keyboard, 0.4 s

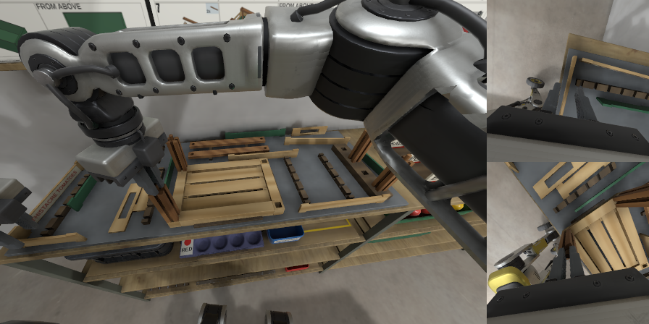R -175 257 194, 0 100 -1, 24 1 97, 9. L -470 351 138, -19 98 -2, -11 0 99, 29. Base. Camera 426, 0 70 71, 100 0 0

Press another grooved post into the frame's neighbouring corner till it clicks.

R> f2 z17
